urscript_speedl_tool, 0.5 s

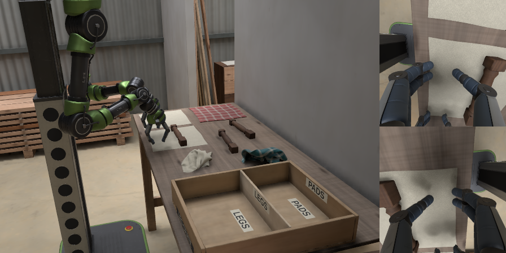R -182 647 1570, 0 100 -1, -97 0 -26, 35, tips 0 -27 146, 12 26 147, -12 26 147. L -222 638 1735, 0 100 0, 97 0 26, 36, tips 0 27 146, 12 -26 146, -12 -26 146. Base. Camera 685, -2 35 94, 100 4 0

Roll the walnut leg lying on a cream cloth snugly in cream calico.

speedl(in_tool([-0.001, 0.001, 0.022, 0.00, 0.00, 0.00]), a=5) # right
rq_move(184) # right
set_thumb([0.000, 0.000, 0.000]) # right
set_index([0.000, 0.000, 0.000]) # right
set_middle([0.000, 0.000, 0.000]) # right
speedl(in_tool([0.004, -0.004, 0.038, 0.00, 0.00, 0.00]), a=5) # left
rq_move(182) # left
set_thumb([0.000, 0.000, 0.000]) # left
set_index([0.000, 0.000, 0.000]) # left
set_middle([0.000, 0.000, 0.000]) # left
set_base([0.000, 0.000, 0.000])
